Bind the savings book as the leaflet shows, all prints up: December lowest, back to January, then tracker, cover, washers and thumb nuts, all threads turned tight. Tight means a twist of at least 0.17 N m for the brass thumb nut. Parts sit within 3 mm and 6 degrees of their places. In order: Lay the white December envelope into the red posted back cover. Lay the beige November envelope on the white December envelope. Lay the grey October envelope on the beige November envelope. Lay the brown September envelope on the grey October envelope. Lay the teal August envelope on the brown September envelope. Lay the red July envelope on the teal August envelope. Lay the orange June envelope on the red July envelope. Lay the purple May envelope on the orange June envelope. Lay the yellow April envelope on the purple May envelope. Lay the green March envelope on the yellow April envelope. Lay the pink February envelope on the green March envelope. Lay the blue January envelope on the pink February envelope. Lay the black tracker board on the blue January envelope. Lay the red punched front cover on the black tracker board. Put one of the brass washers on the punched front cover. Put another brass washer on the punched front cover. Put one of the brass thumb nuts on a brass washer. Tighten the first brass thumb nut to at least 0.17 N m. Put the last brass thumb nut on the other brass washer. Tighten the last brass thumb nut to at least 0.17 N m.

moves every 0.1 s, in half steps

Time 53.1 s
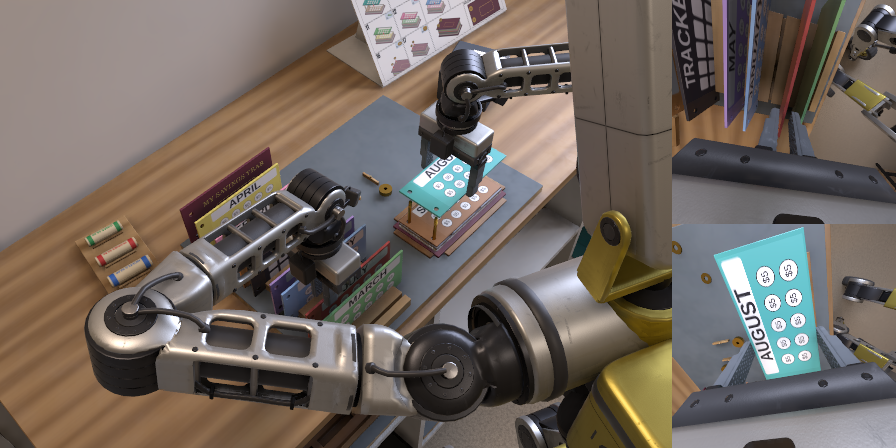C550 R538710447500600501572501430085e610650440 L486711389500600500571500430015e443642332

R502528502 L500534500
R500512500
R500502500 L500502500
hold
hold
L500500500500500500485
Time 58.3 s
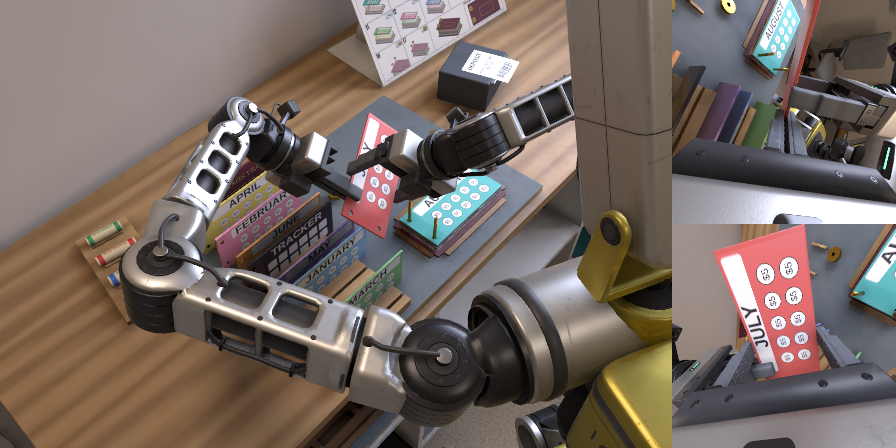C550 R505692429438570534574567497085e606647439 L499690420574567497563430466003e447645351

R500502500500500500490
R500500500500500500490
R500500500
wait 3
L500500502500500500512
hold
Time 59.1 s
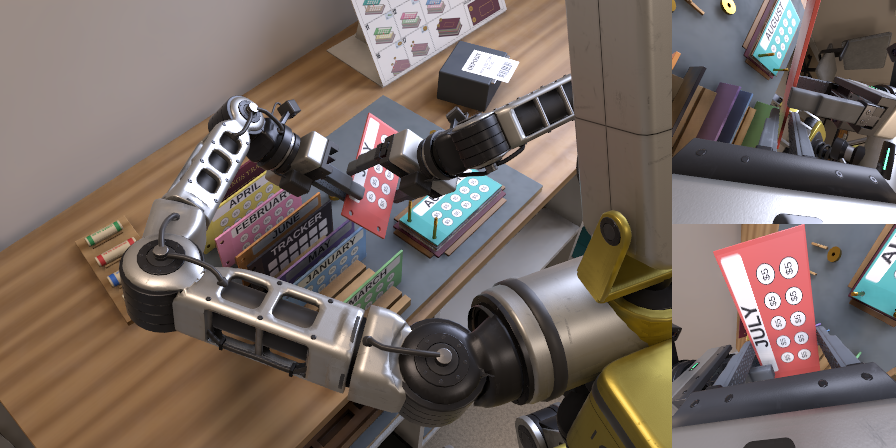C550 R505692429437570534574567497085e606647439 L499690421574567497563430466015e447645351

L502500500
hold
L492492500
L478480500e501486494
R505502503498502498500e502492500 L455478498503504507500
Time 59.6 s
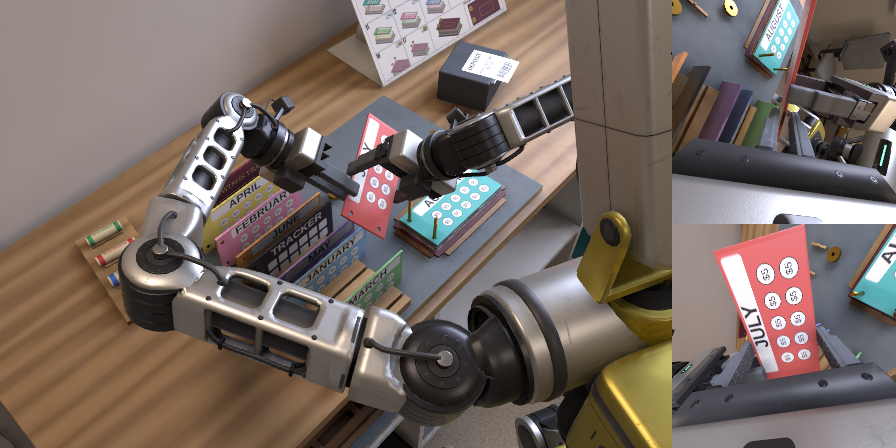C550 R505693429438571534574567497085e606647439 L496687421574568497563430466015e447643351

R514506508493506493500 L432488494507512525500
R528512517487514486500 L419504493510518541500
R546522526478522478500 L421522490511524549500
R559526532472530473500 L421532490512526553500
R566530537469534467500 L421532490512526555500
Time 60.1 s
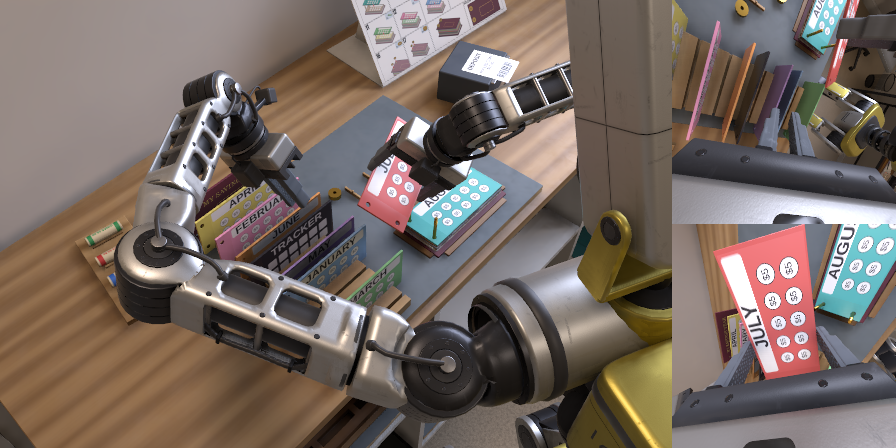C550 R516698436458586529582550471085e608645439 L475691418540591494576463447015e447638350

R568530536467534465500 L421530490512526555500
R569530534465534466500 L421528492512526555500
R569528532467534467500 L434536494510522545500
R565526533470532469500 L455554496506514531500
R554528527472526473500 L475568499503508518500e498512500
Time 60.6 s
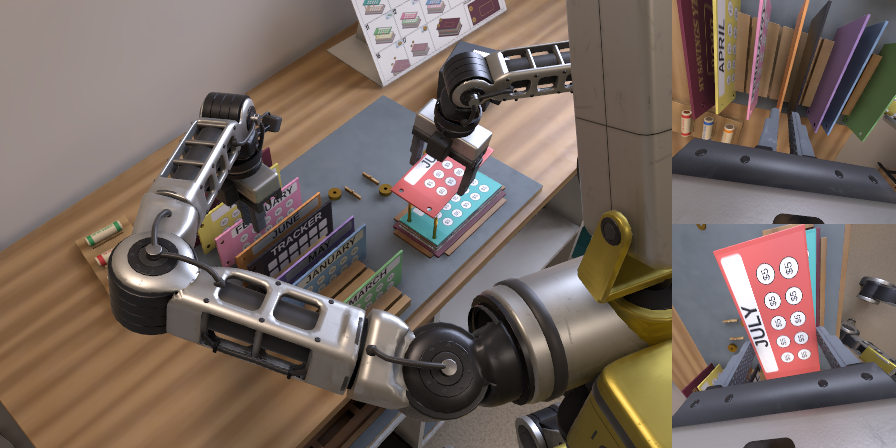C550 R535705444492599508576511436085e611646440 L458702417501600499572499431015e447638347

R538536517480520481500 L492572500
R520538510490512490500 L498562500
R509536506497504494500 L500550498
R502528502 L500532500
L500514500
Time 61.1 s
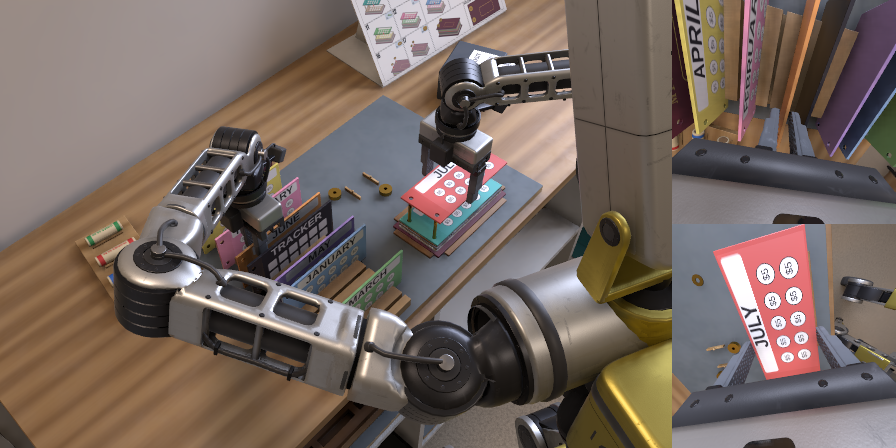C550 R539714446500600500572500430085e610651440 L457715417500600499571500430015e446642348

hold
hold
hold
L500500500500500500485
hold
hold
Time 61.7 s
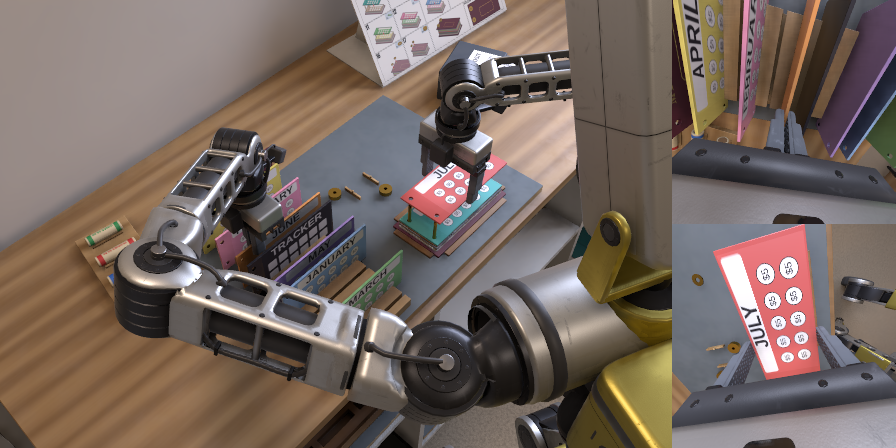C550 R539714446500600501572500430085e610651440 L457715417500600499571500430003e446642348

hold
L502490500
R500502498 L502470500
R500506498498502500500 L502438502
R500512498 L500404502
R500520500500500500500 L500402500e504466489
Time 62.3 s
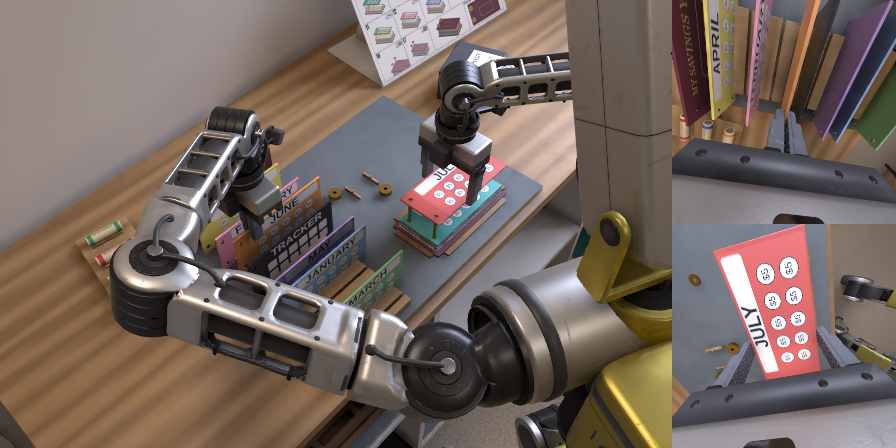C550 R539715446500600500571500430085e610652440 L457703417500600500571500430003e446638346

R500532500 L500424498e505470493
R500540500 L500456500e504484497
R500542500 Le502494500
R500540502
R500530502502500498500
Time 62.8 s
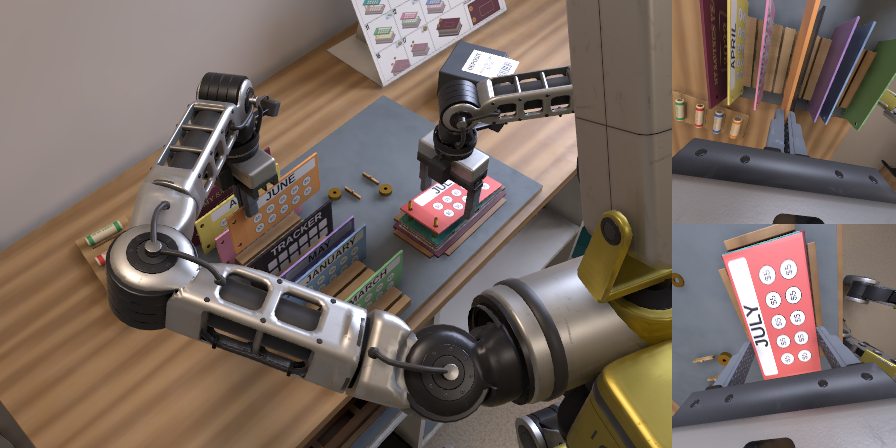C550 R538724446500600501571500430086e609657440 L457692417500600499571500430003e447634346

R500518500 L500500500
hold
hold
hold
R500502498498500502518
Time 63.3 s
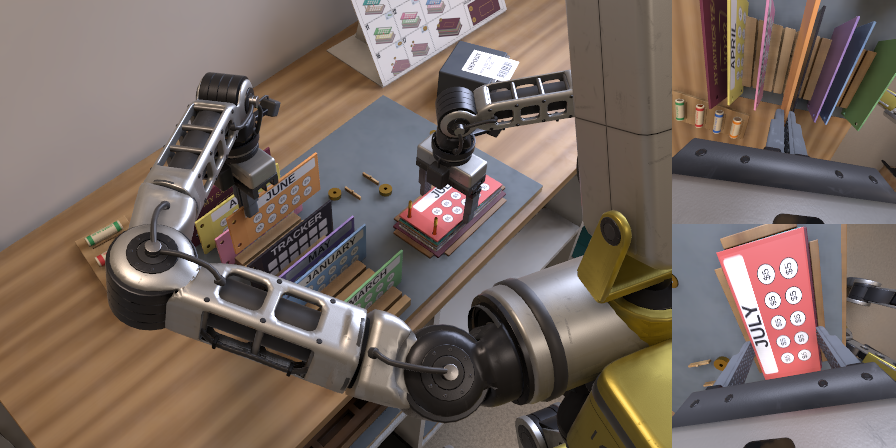C550 R538727446501600501572500430085e608658440 L457692417500600499571500430003e447634346

hold
hold
R500498500498500500500
R500488500
R500472498500498502500
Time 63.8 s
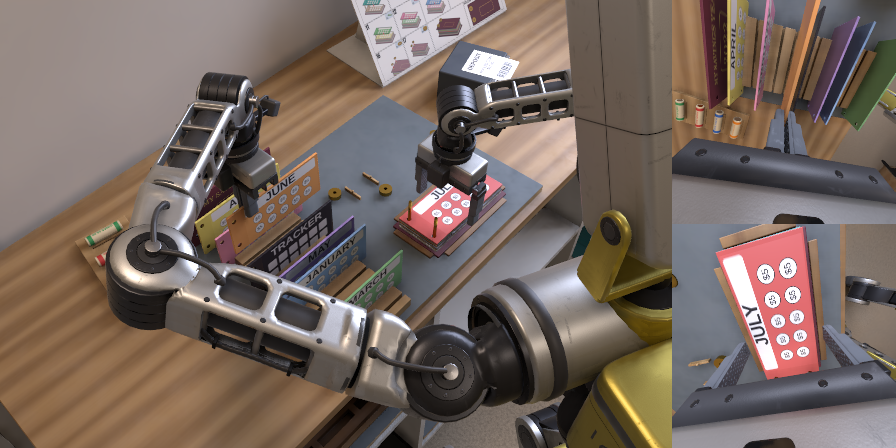C550 R538725446500600500572500430103e609658440 L457692417500600499571500430003e447634346

R502448487507492507500 L500492500
R504424469517484517500 L502476500
R507408452525474526500 L521468502498496490500
R509402441530468531500 L549472503495486472500
R507402438533466533500 L574488504490480457500
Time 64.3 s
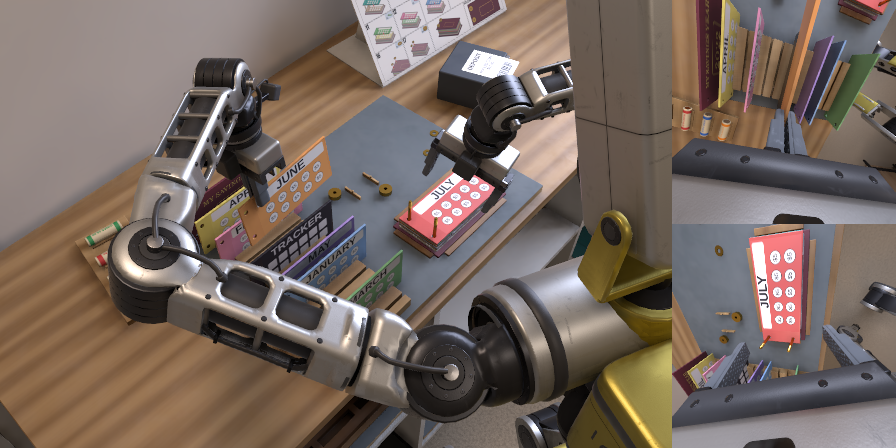C550 R540703435478596519582529450103e621647441 L465686417513599497575488435003e448633347

R500404435533466533500e545450492 L589504506488476449500
R476416446532468531500 L597512508486474446500
R435440465530468529500 L598512510485472444500e498524513
R399466484528470527500 L592510511488474445500
R382486500523476524500 L585510510488476449500
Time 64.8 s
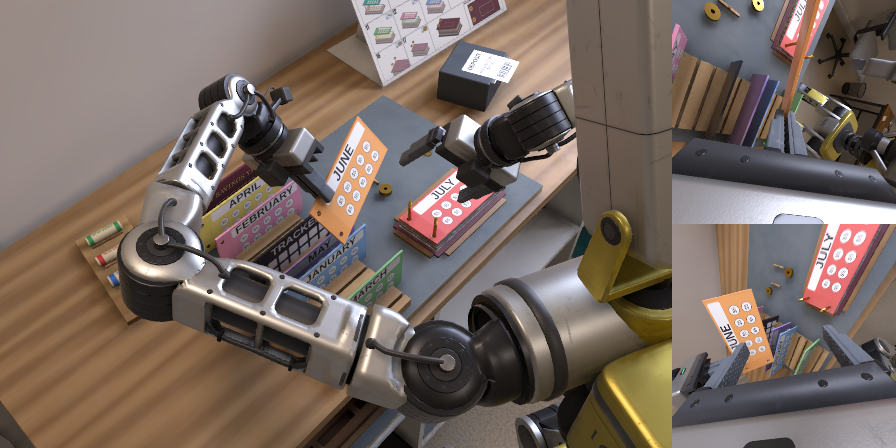C550 R524686425446577533578561487103e621639439 L490689420560580494571444457003e448639351

R390506510517482517500 L571506507490480459500
R414522516510488512500 L546504506494484471500
R440528517505494507500 L525502503497490484500
R460532516 L510500500499496494500
R476524511
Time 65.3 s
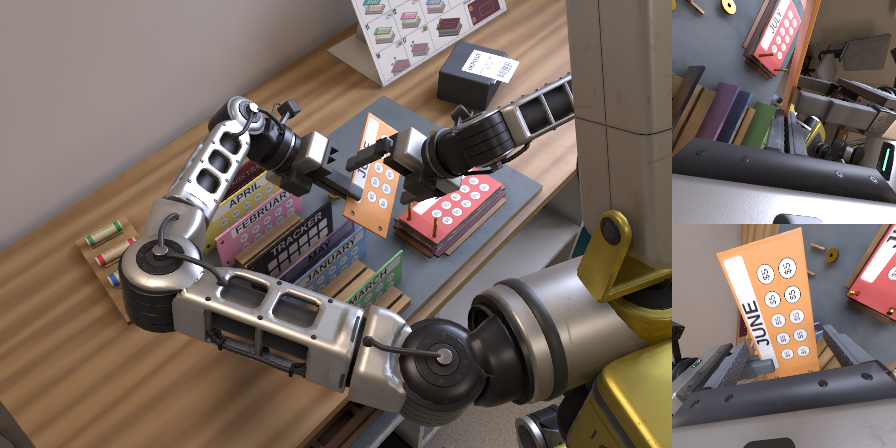C550 R506692429438571534574567497103e607645439 L499689420574567497563430467003e447644351

R491512506
hold
hold
hold
R500500500502498500460
R500500500502498500460
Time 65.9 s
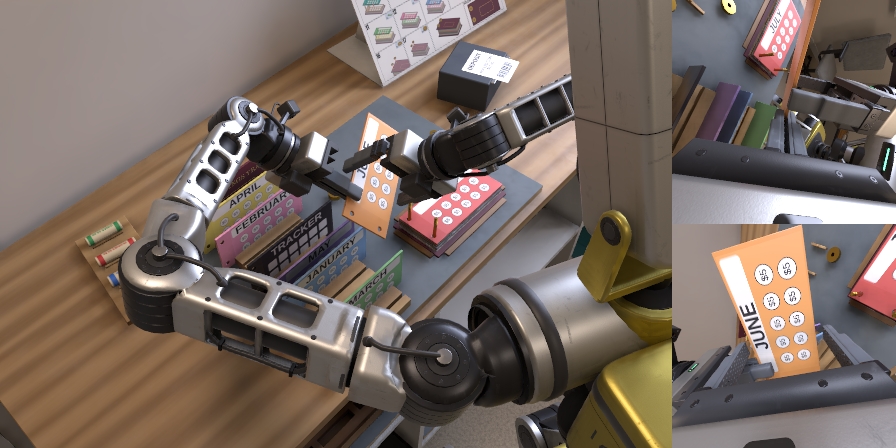C550 R505692429437570534574567498098e606646439 L499689420574567497563430467003e447644351

R500500500500498500460
R500500500500500500490
R500500500500500500490
R500500500500500500490
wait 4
L500500500500500500512
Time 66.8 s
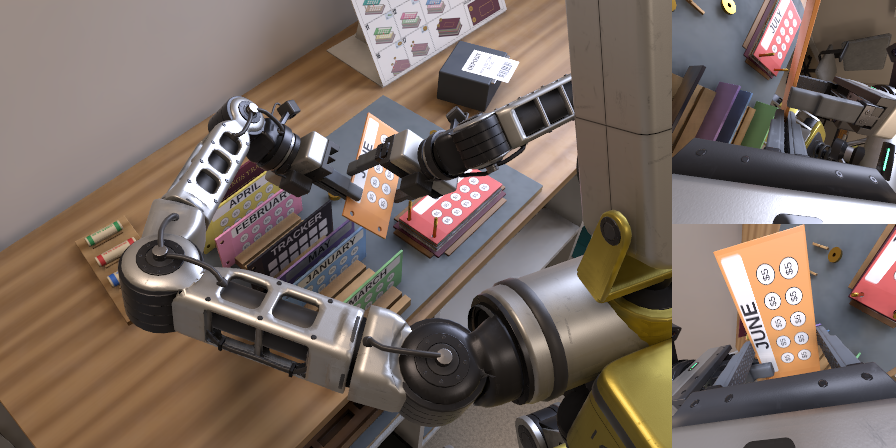C550 R505692429437570533574567499085e606646439 L499689420574567497563430467005e447644351

hold
hold
hold
L492494501
L478480502
R505502503497502496500 L462478493503506507500
